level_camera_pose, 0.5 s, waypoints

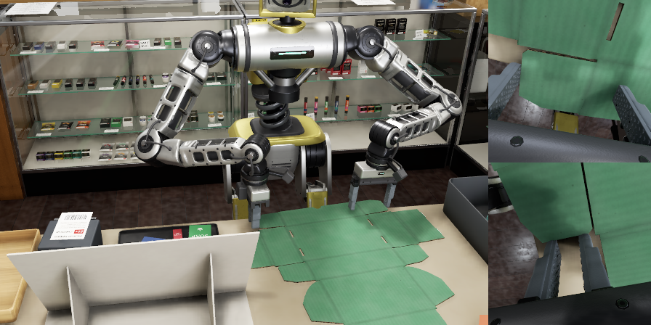R 28 802 1182, -1 100 0, 24 0 -97, 20. L 346 799 1261, -7 100 -2, -97 -8 -24, 95. Base. Camera 818, 0 47 88, 100 0 0
R507700545499600500524500403020 L587700565493600498403492476095 B500500500

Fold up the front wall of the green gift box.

R509694548504600495523494403020 L589693564492600496401491487094
